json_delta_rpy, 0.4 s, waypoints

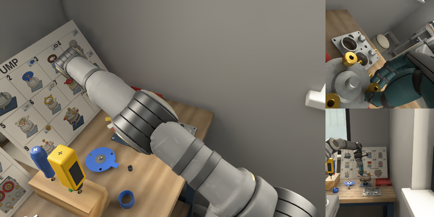R 478 -204 107, -1 0 -100, -98 -17 1, 14, tips 13 26 105, 20 52 106, 6 53 106. Base. Camera 143 204 638, 33 -64 -69, -90 -43 -3

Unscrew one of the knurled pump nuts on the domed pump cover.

{"arm": {"position": {"x": 0.6, "y": -0.7, "z": 0.2}, "rotation": {"roll": 0.0, "pitch": 0.0, "yaw": 6.5}, "grip": 0.00, "thumb": {"thumb_x": 1.9, "thumb_y": 18.5, "thumb_z": -6.5}, "index": {"index_x": -0.8, "index_y": -7.0, "index_z": -1.9}, "middle": {"middle_x": -1.0, "middle_y": -8.7, "middle_z": -3.4}}}
